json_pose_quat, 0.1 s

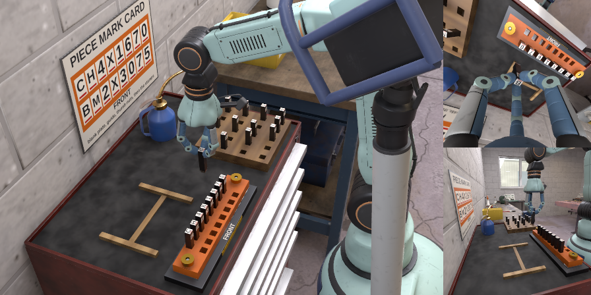R 369 23 176, 0 1 -100, -1 100 1, 10, tips 0 -11 145, 13 6 146, -13 6 146. Base. Camera -55 838 933, 32 -70 -64, -92 -40 -2
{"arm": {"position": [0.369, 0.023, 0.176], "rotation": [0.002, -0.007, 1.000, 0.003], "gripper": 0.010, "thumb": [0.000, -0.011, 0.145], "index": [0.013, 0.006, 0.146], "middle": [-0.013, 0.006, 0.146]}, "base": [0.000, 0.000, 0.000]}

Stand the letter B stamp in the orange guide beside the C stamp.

{"arm": {"position": [0.346, 0.073, 0.176], "rotation": [0.000, -0.007, 1.000, 0.008], "gripper": 0.000, "thumb": [0.000, -0.008, 0.144], "index": [0.003, 0.004, 0.142], "middle": [-0.004, 0.004, 0.142]}}
